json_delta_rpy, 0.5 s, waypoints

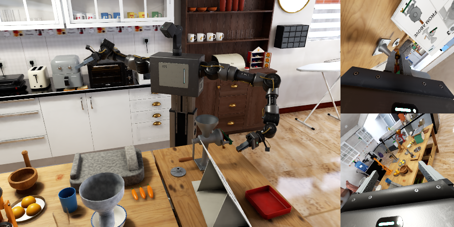R 407 -541 554, 95 -24 -21, -31 -86 -41, 110. L 433 499 139, 51 -74 -44, 55 -12 83, 14. Base. Camera 1742 550 926, -86 -31 -41, -33 94 -1

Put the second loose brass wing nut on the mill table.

{"right": {"position": {"x": 0.2, "y": 0.0, "z": 0.0}}, "left": {"position": {"x": 24.0, "y": 22.7, "z": -46.5}, "rotation": {"roll": 28.7, "pitch": 18.5, "yaw": 4.8}, "grip": 0.00}}
